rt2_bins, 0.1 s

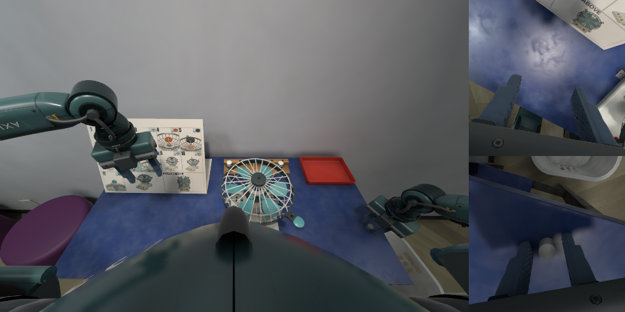R 291 -480 813, -1 0 -100, -88 -48 1, 34. L 354 240 1039, -1 0 -100, 32 -95 -1, 57. Base. Head 0 48. Camera 108 0 1388, 67 0 -74, 0 -100 0

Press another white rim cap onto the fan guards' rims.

0 128 128 128 128 128 128 255 128 128 128 128 128 128 122 128 128 128 128 128
